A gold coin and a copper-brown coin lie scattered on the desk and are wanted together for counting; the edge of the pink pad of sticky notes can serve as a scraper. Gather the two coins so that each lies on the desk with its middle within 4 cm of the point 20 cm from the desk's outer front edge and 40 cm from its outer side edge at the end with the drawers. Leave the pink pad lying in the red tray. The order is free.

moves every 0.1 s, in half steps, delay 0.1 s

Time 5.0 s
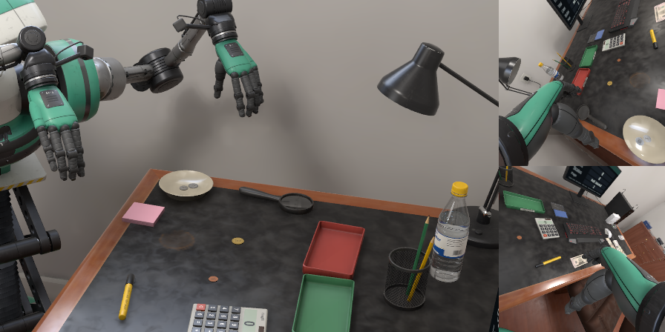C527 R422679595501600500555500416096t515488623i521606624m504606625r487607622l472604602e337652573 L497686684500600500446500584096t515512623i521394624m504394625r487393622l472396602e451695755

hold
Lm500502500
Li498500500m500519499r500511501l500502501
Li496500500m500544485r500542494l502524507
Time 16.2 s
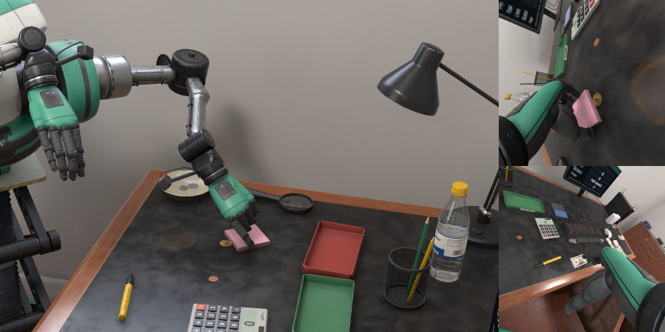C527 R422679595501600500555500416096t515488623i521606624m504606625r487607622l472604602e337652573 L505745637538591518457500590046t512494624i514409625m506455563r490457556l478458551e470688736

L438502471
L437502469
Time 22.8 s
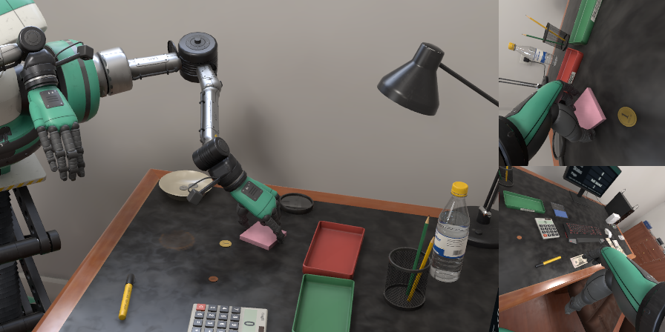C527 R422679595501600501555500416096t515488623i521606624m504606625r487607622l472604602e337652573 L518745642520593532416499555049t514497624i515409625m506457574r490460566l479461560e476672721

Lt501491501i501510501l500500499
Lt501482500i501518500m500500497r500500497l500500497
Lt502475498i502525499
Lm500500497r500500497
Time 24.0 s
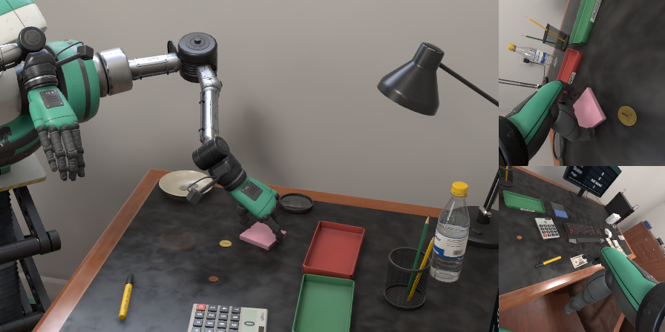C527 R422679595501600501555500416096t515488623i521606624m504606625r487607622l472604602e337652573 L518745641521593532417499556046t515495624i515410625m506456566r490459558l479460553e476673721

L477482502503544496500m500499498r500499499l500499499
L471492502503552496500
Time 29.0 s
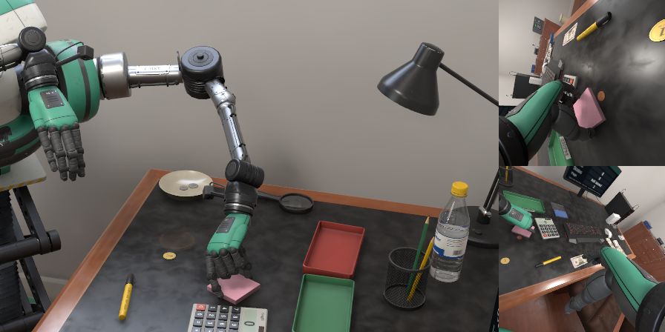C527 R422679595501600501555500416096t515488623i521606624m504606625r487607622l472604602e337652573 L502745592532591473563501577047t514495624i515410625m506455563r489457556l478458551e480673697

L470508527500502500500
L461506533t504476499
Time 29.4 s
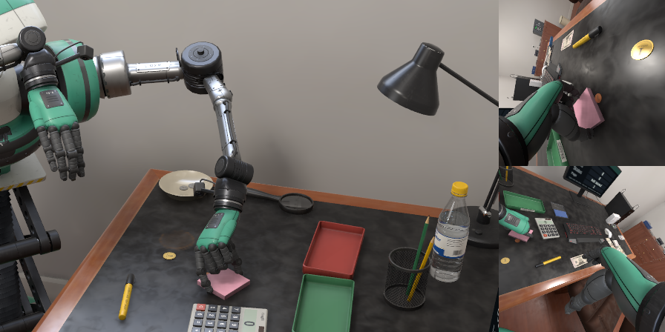C527 R422679595501600501555500416096t515488623i521606624m504606625r487607622l472604602e337652573 L496745597532590472564501577047t512495624i515410625m506455563r489457556l478458551e480672703

L446504544
L449504543502502500500
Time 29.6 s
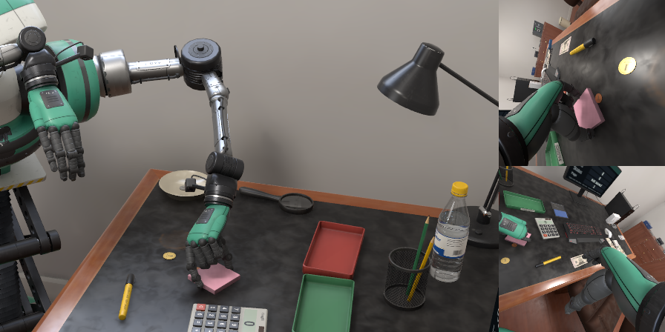C527 R422679595501600501555500416096t515488623i521606624m504606625r487607622l472604602e337652573 L491745601532590472564501577047t512496624i515411625m506455563r489457556l478458551e480672708

L456504538
L465504530
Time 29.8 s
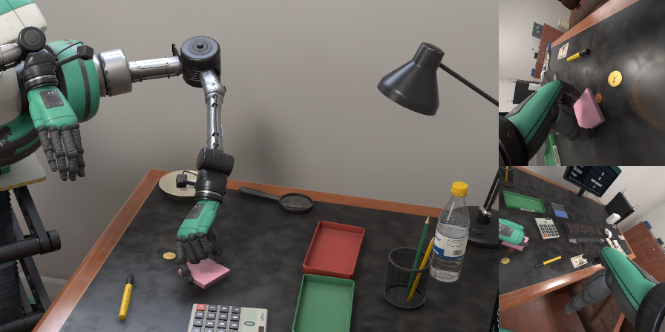C527 R422679595501600501555500416096t515488623i521606624m504606625r487607622l472604602e337652573 L486745605532590472565501576047t513496624i515411625m506455563r489457556l478458551e479672713

L473504521
L483502515502502500500t505475498i502523499
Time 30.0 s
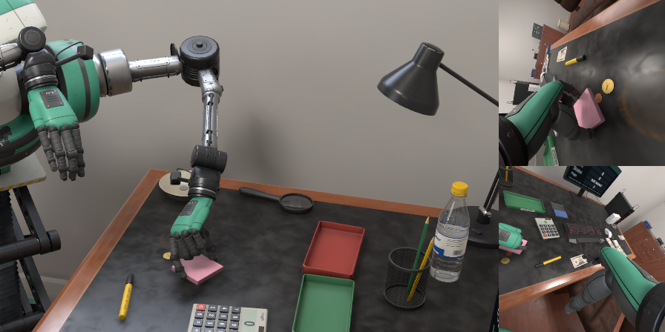C527 R422679595501600501555500416096t515488623i521606624m504606625r487607622l472604602e337652573 L482745608532590472565501576047t513496624i515411625m506455563r489457556l478458551e478673717

hold
hold
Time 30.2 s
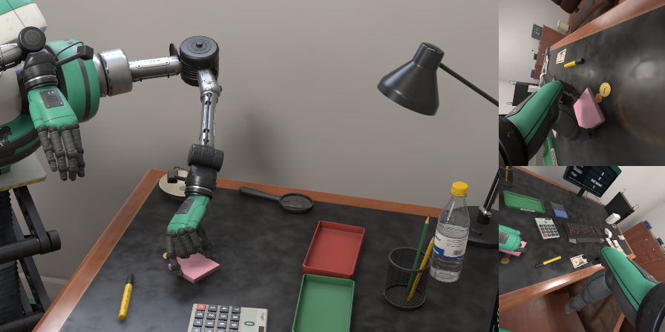C527 R422679595501600501555500416096t515488623i521606624m504606625r487607622l472604602e337652573 L481745609532590472565501576047t514496624i515411625m506455563r489457556l478458551e477674718

L500500502
L500486502
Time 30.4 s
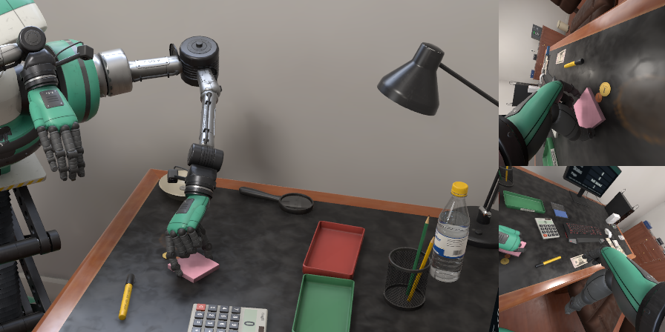C527 R422679595501600501555500416096t515488623i521606624m504606625r487607622l472604602e337652573 L481745609532590472565500576047t514495624i515410625m506455563r489457556l478458551e477674719

L505468503500498502500
L537454507500492502500
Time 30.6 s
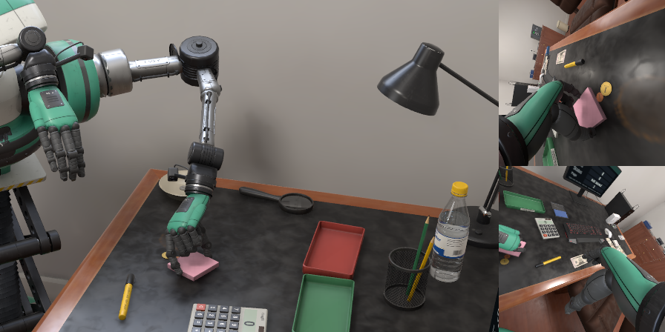C527 R422679595501600501555500416096t515488623i521606624m504606625r487607622l472604602e337652573 L481743609532591472565500576047t516495624i516410625m506455563r489457556l478458551e477674719

L571454514502486502500
L600470522502482502500
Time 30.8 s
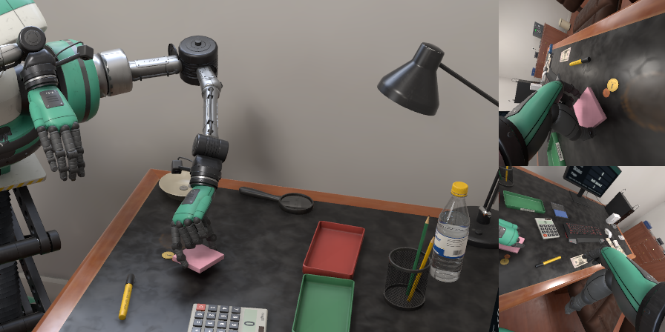C527 R422679595501600501555500416096t515488623i521606624m504606625r487607622l472604602e337652573 L486738610532591473563501578047t516495624i516410625m506455563r489457556l478458551e477674721

L615488525502480502500
L623500529502480502500t500476498i501524498
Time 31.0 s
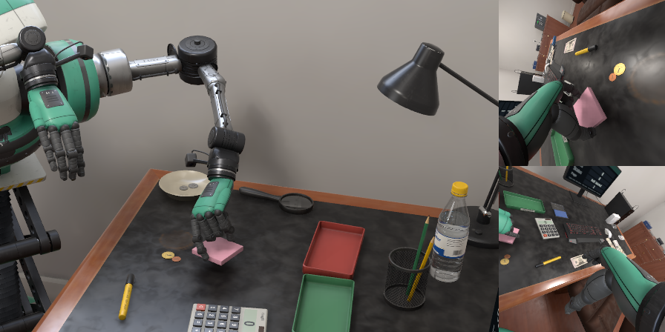C527 R422679595501600501555500416096t515488623i521606624m504606625r487607622l472604602e337652573 L497736613533591476557501582047t516495624i516410625m506455563r489457556l478458551e476675722

L623500527502480500500
L623498527502478500500
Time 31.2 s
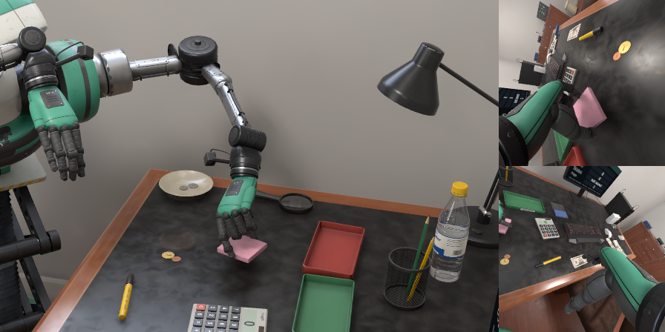C527 R422679595501600501555500416096t515488623i521606624m504606625r487607622l472604602e337652573 L510736616533592478552501586047t516495624i515410625m506455563r489457556l478458551e476674721

L623498527502478500500
L623500529502480500500
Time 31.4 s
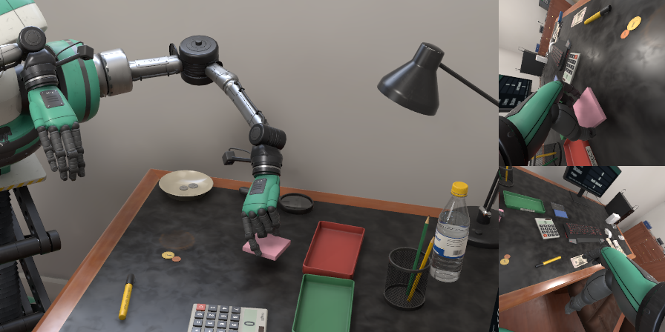C527 R422679595501600500555500416096t515488623i521606624m504606625r487607622l472604602e337652573 L522736619534592482545501589047t516495624i515410625m506455563r489457556l478458551e477673719

L621500528502480500500
L615500525502480500500
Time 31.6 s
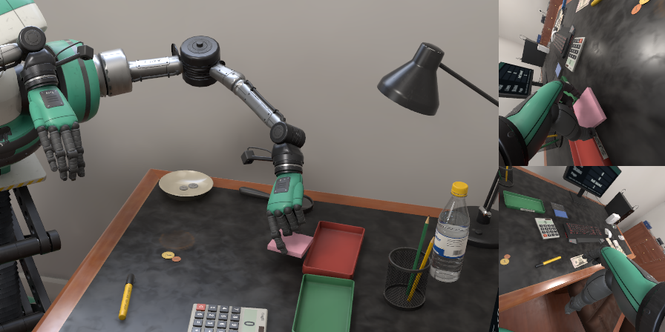C527 R422679595501600500555500416096t515488623i521606624m504606625r487607622l472604602e337652573 L535736622535592485538501592047t516495624i515410625m506455563r489457556l478458551e478672714

L605502523502480500500
L576512515502486500500
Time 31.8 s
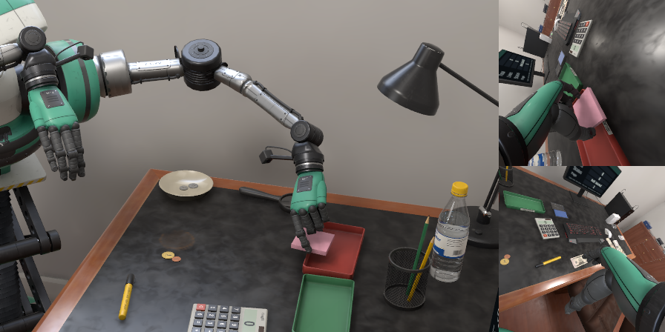C527 R422679595501600500555500416096t515488623i521606624m504606625r487607622l472604602e337652573 L547736624535593488532501595047t516495624i515410625m506455563r489457556l478458551e480672708

L545518509502490500500
L520514504
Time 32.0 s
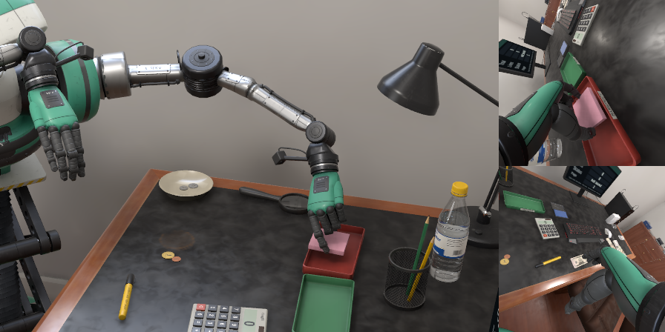C527 R422679595501600500555500416096t515488623i521606624m504606625r487607622l472604602e337652573 L554738626535593490528500596047t516495624i515410625m506455563r489457556l478458551e480674702

hold
hold
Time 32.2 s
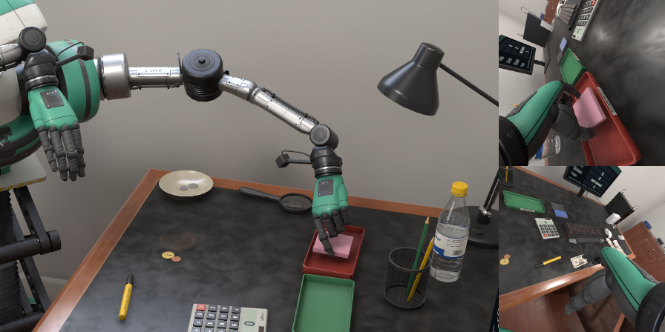C527 R422679595501600501555500416096t515488623i521606624m504606625r487607622l472604602e337652573 L556739626535593491526500597047t516495624i515410625m506455563r489457556l478458551e481675699

hold
L504506501
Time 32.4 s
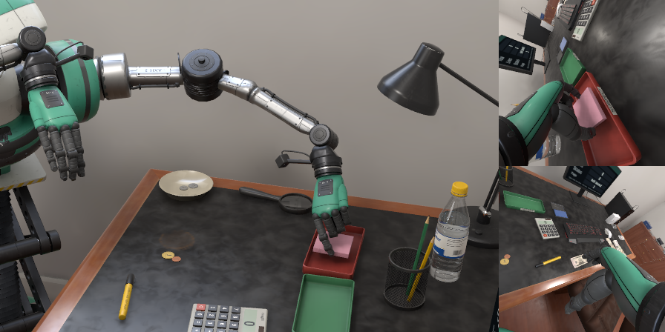C527 R422679595501600500555500416096t515488623i521606624m504606625r487607622l472604602e337652573 L555739626535593491526500597047t516495624i515410625m506455563r489457556l478458551e481675699

L508512500
L507520497
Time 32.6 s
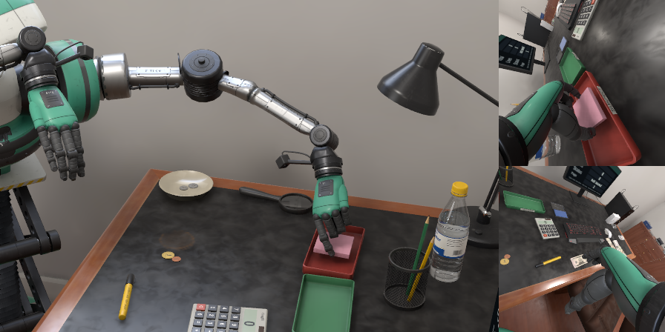C527 R422679595501600501555500416096t515488623i521606624m504606625r487607622l472604602e337652573 L556740626535593491526500597047t516495624i515410625m506455563r489457556l478458551e481675699

L505524497t499476498
L502522500
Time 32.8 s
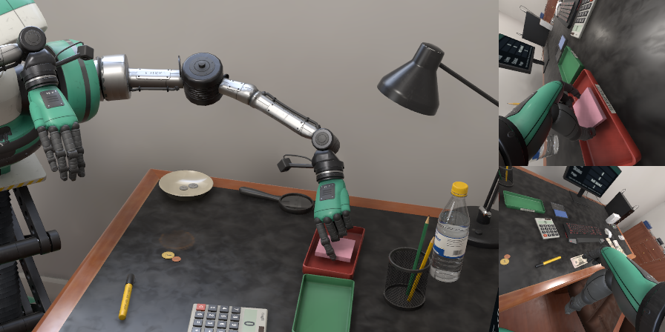C527 R422679595501600501555500416096t515488623i521606624m504606625r487607622l472604602e337652573 L557742626535593491526500597047t516495624i515410625m506455563r489457556l478458551e481677697

L500516502
hold
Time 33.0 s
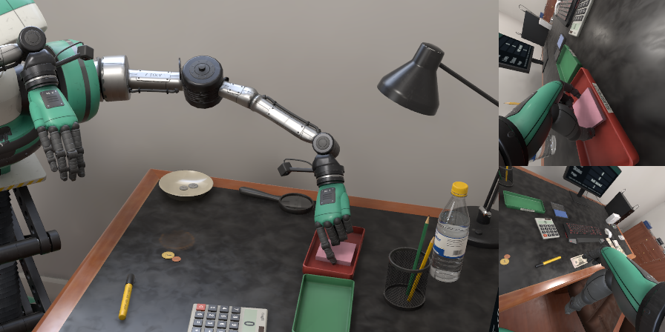C527 R422679595501600501555500416096t515488623i521606624m504606625r487607622l472604602e337652573 L557744626535593491526500597047t514495624i515410625m506455563r489457556l478458551e481678696

L500508500
L500508500500500500500
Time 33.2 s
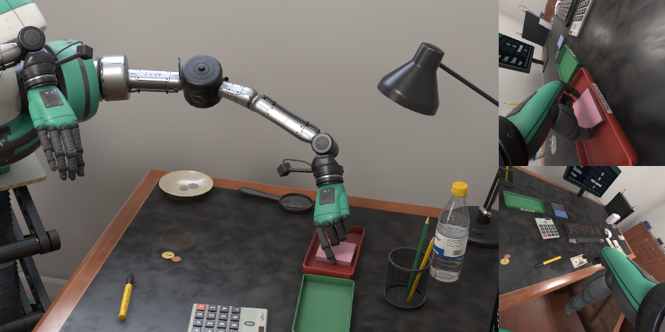C527 R422679595501600500555500416096t515488623i521606624m504606625r487607622l472604602e337652573 L557744626536593490526500597047t513495624i514410625m506455563r489457556l478458551e481678696

hold
Lt503476498i502524499
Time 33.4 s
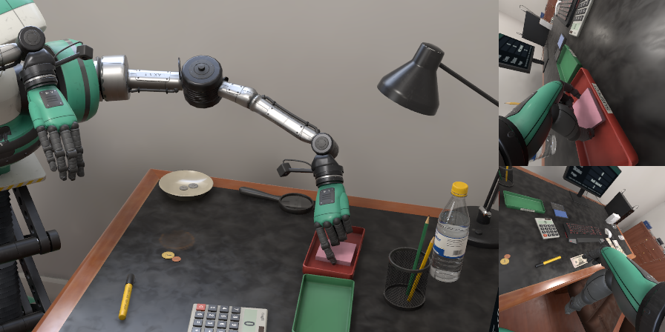C527 R422679595501600501555500416096t515488623i521606624m504606625r487607622l472604602e337652573 L557744626536593490526500597047t513495624i514410625m506455563r489457556l478458551e481678696

Lt503482499i502518500
Lt501494500i501506500
L500506502t500501500i500499500
Lt500501500i500499500
L500504502t500502500i500498500
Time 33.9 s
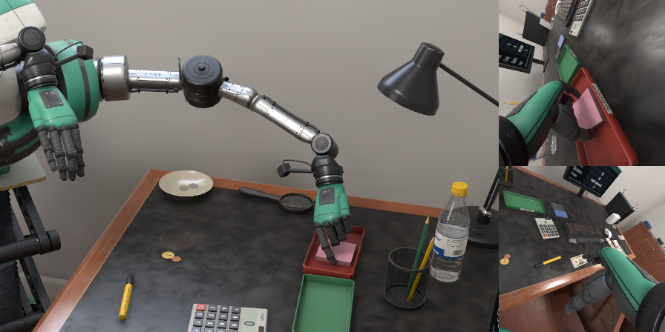C527 R422679595501600501555500416096t515488623i521606624m504606625r487607622l472604602e337652573 L557744626536593490526500597050t513497624i514409625m506455563r489457556l478458551e481678696

L500502502t500502500i500498500
L500498500t501505500i501495500m500500502r500501501l500501501
L500484500t502509500i501491500m500501506r500501502
L500464502t502507500i501491500r500500505l500501504
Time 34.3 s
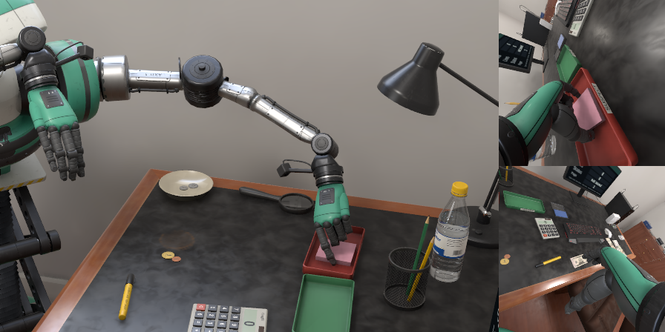C527 R422679595501600501555500416096t515488623i521606624m504606625r487607622l472604602e337652573 L557744626536593490526500597053t512500624i514406625m506455563r490457556l478459551e481678696

L493434505t501503500i500497500m500500506r500501504l501501503
L482416509i500502501m500500506r500501507l501501506
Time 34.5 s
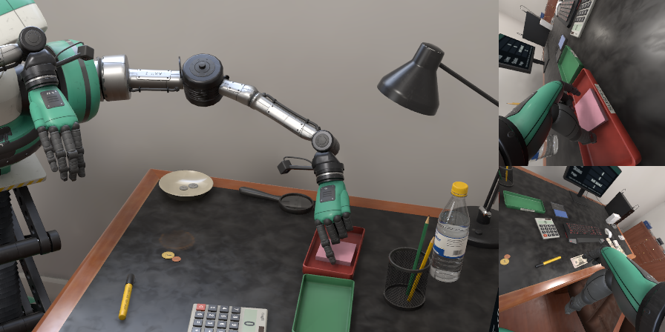C527 R422679595501600501555500416096t515488623i521606624m504606625r487607622l472604602e337652573 L557741626536593490526500597063t514506624i515399625m506456568r490458558l477460552e481677697

L460414518t501499501
L439426531m500500503r500501505l501501504
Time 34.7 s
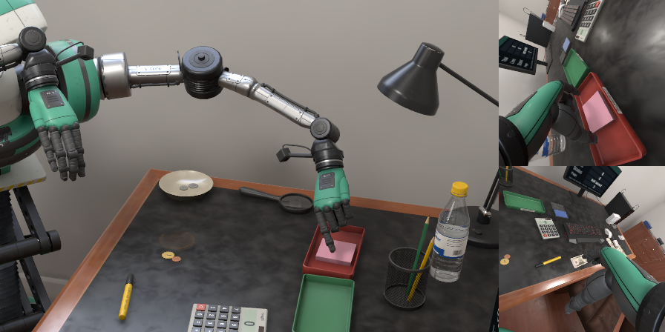C527 R422679595501600501555500416096t515488623i521606624m504606625r487607622l472604602e337652573 L556732626536593490526500597063t514506624i515399625m506456571r490459561l478460555e480673701

L428438534r500500502l501500502
L428444534r500500501
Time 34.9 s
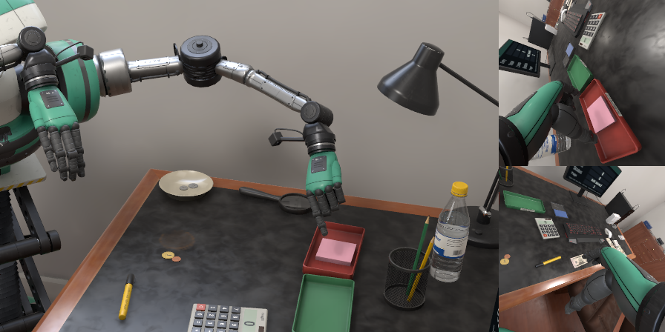C527 R422679595501600501555500416096t515488623i521606624m504606625r487607622l472604602e337652573 L550725630536593490526500597062t515506625i515400626m506456574r490459565l478461558e479670711

L442458527
L460470518
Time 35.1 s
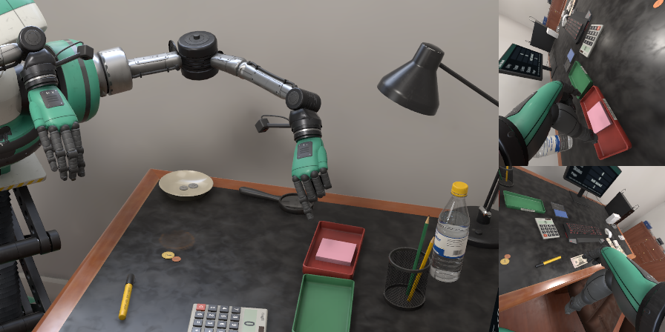C527 R422679595501600501555500416096t515488623i521606624m504606625r487607622l472604602e337652573 L542719633536593490526500597062t515506625i515401626m506456574r490459566l479461559e476671721

L480486510
hold
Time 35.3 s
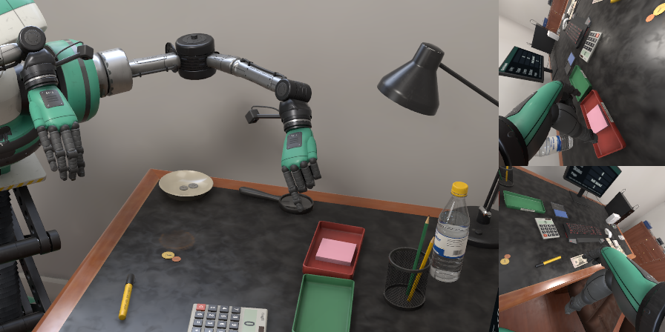C527 R422679595501600501555500416096t515488623i521606624m504606625r487607622l472604602e337652573 L538715635536593490526500597062t515505625i515401626m506456574r490459566l479461559e475674725

hold
L500500500
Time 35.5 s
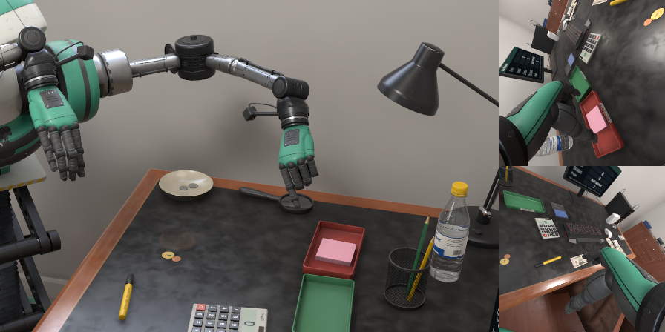C527 R422679595501600501555500416096t515488623i521606624m504606625r487607622l472604602e337652573 L537715636536593490526500597062t515505625i515401626m506456574r490459566l479461559e475674726

hold
hold
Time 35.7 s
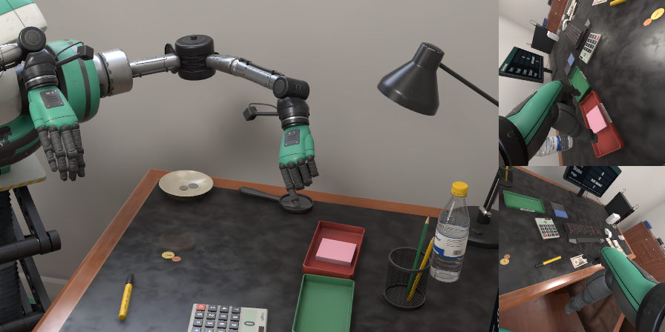C527 R422679595501600501555500416096t515488623i521606624m504606625r487607622l472604602e337652573 L537715636536593490526500597062t515505625i515401626m506456574r490459566l479461559e475674726

hold
hold
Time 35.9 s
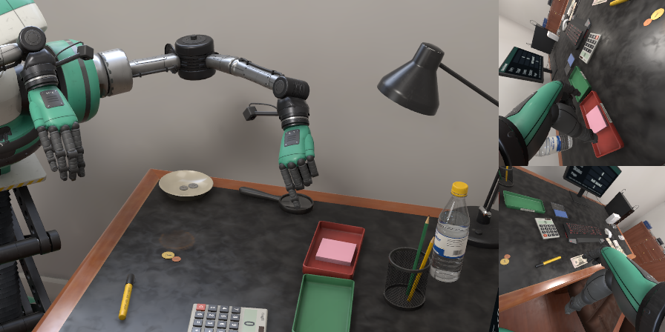C527 R422679595501600501555500416096t515488623i521606624m504606625r487607622l472604602e337652573 L537715636536593490526500597062t515505625i515401626m506456574r490459566l479461559e475674726

hold
hold
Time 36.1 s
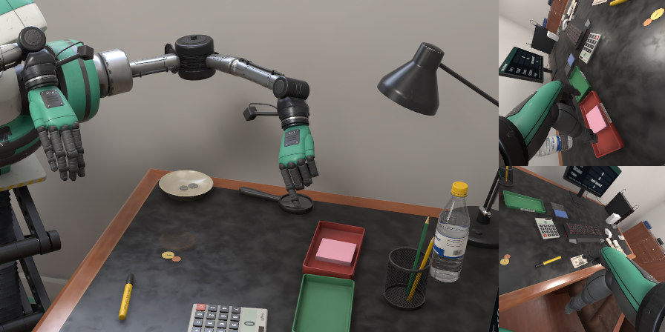C527 R422679595501600501555500416096t515488623i521606624m504606625r487607622l472604602e337652573 L537715636536593490526500597062t515505625i515401626m506456574r490459566l479461559e475674726

hold
hold
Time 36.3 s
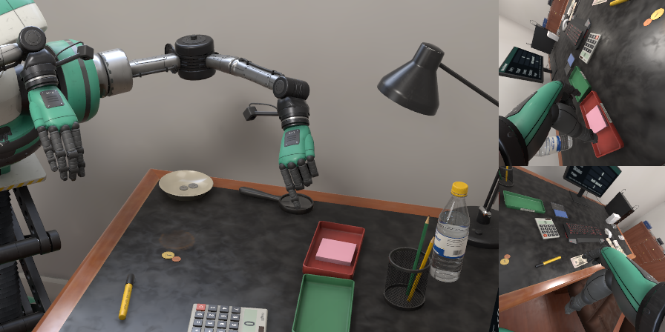C527 R422679595501600501555500416096t515488623i521606624m504606625r487607622l472604602e337652573 L537715636536593490526500597062t515505625i515401626m506456574r490459566l479461559e475674726

done
